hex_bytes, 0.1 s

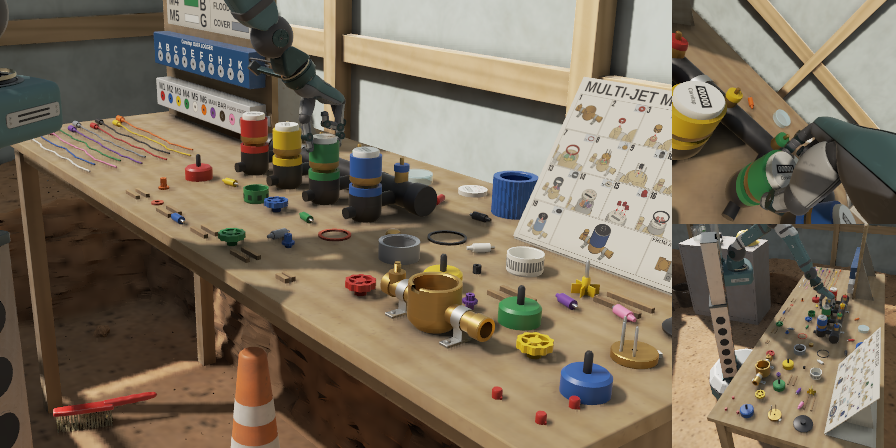R -19 387 1638, 3 100 -4, 84 -1 55, 33, tips 13 12 124, 17 77 125, 6 44 64. Base. Camera 504, 0 32 95, 100 -1 0

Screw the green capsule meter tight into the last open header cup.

800800800807845861CEC800800800800800800800800800800800800
